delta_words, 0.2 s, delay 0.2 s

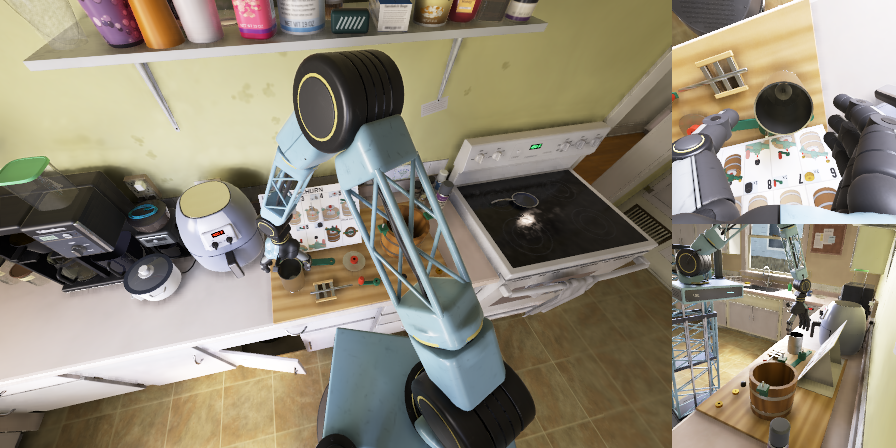R -181 854 453, -1 100 0, -99 -1 13, 125, tips 0 -75 176, 30 73 178, 0 73 178, -30 73 178. Camera 1027, 0 80 60, 100 0 0

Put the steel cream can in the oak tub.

R down 33 away 1 tipaway 1 cw 1 close 9t500504500i500494500m500494500r500494500
